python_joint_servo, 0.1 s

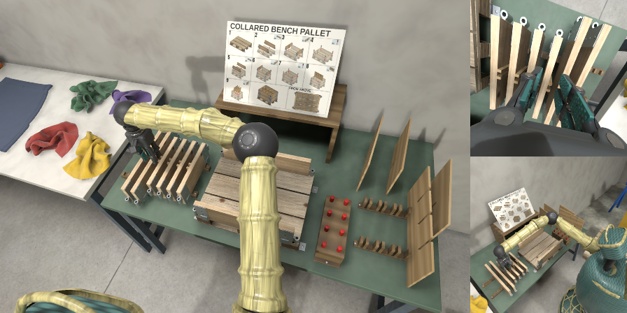R joints 115 6 71 79 -62 -80 -94, 768 178 200, 0 0 -100, 33 94 0, 34. Torso joints 459. Base. Camera 87 -257 1062, 60 9 -79, 1 -99 -11
arm.servo_j([2.008, 0.109, 1.236, 1.381, -1.083, -1.405, -1.646])
arm.gripper.move(0.034)
torso.move(0.459)
base.move(0.000, 0.000, 0.000)

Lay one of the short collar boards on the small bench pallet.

arm.servo_j([2.001, 0.108, 1.227, 1.387, -1.088, -1.391, -1.643])
arm.gripper.move(0.031)
